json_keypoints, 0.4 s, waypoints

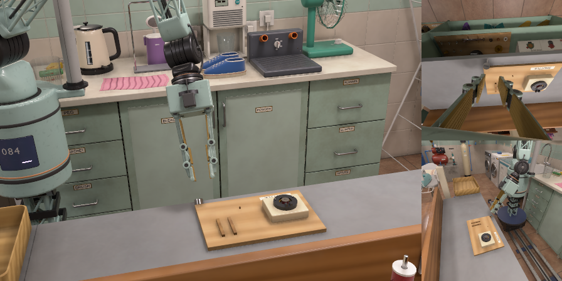R 547 561 100, 55 1 -83, 16 98 12, 39. Base. Camera 1634 392 707, -89 16 -43, 20 98 -4
{"arm": {"points": [480.6, 559.1, 200.2, 542.0, 532.1, 96.5, 551.2, 589.5, 103.5]}, "base": [0.0, 0.0, 0.000]}

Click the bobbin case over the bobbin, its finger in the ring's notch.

{"arm": {"points": [467.6, 545.6, 140.4, 536.4, 516.9, 41.9, 540.5, 575.2, 45.2]}, "base": [-0.1, 0.1, 0.000]}
